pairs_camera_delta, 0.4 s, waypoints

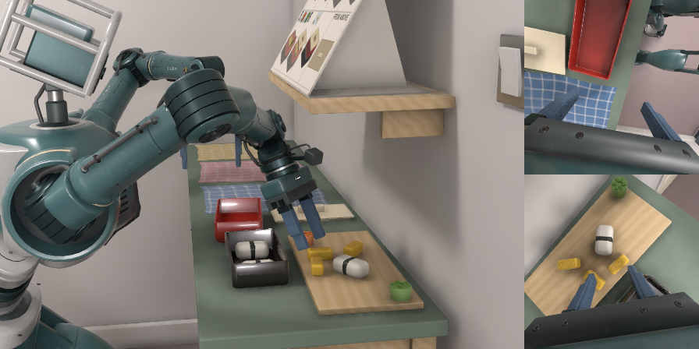R 86 112 1231, 39 92 2, -50 23 -84, 56. L -115 -28 1567, 2 97 24, -100 4 -7, 110. Base. Camera 1281, -2 -97 -24

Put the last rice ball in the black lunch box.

R: position x=+5 y=+3 z=-3 rotation rx=+0.0 ry=+2.6 rz=+0.7 | L: position x=+0 y=+0 z=+0 | base forward=+0 left=+0 turn_left=+0.0
